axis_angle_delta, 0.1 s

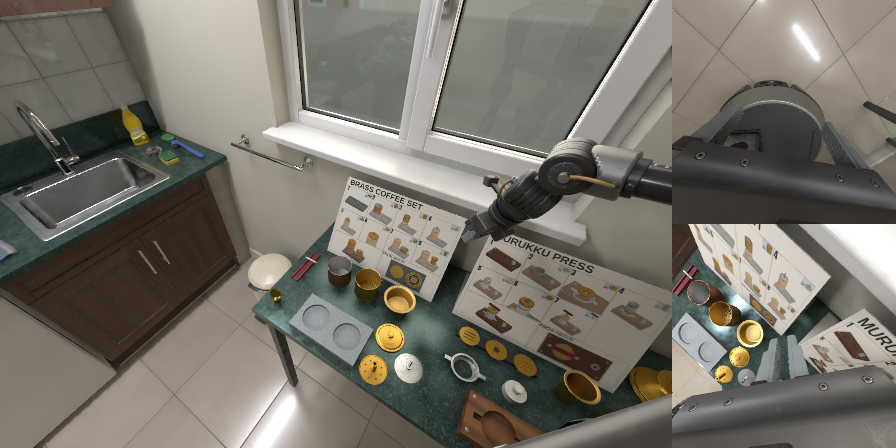R 535 -468 1106, 36 6 -93, 17 -98 0, 12. L 14 311 523, 11 -2 -99, 97 -21 11, 110. Base. Camera 130 -19 1623, 71 -16 -69, -22 -98 0

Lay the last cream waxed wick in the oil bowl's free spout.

right position: 0.1 0.1 0.1; rotation: -0.99 -0.08 0.08 0.1
left position: 0.0 0.0 0.0
base: 1.8 0.1 7.0
